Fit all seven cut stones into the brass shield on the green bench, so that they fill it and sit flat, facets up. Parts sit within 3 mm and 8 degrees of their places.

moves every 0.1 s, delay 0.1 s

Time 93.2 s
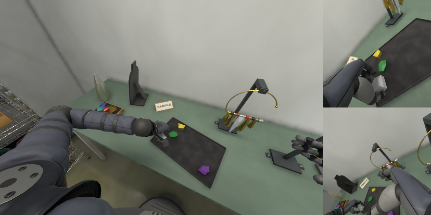C544 R588566276417528548553516583096t515488623i521606624m504606625r487607622l472604602e604601171 L498633329500600500435500424022t515478625i515428625m507456567r490458559l479460554e401578315

L444490526500508500500
L442495528500508500500
L442499528500508500500
L442501528500508500500
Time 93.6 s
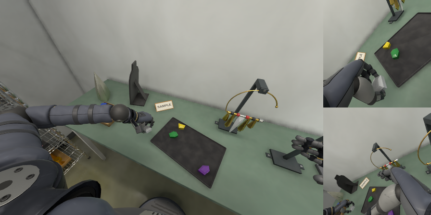C544 R588566276417528548553516583096t515488623i521606624m504606625r487607622l472604602e605601172 L476628339500600500427500432022t515478625i515428625m507456567r490458559l479460554e382565300

L442500527500508500500
L442500527500508500500
L442500527500508500500
L443500527500508500500
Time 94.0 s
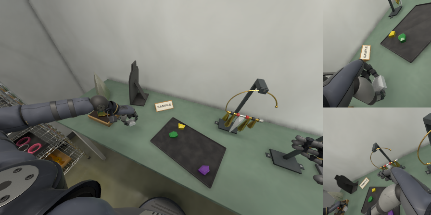C544 R588566276417528548553516583096t515488623i521606624m504606625r487607622l472604602e604601172 L451628351500600500420500440022t515478625i515428625m507456567r490458559l479460554e373558287

L443500527500508500500
L443500527500509501500
L443500527500509501500
L443501527500508500500
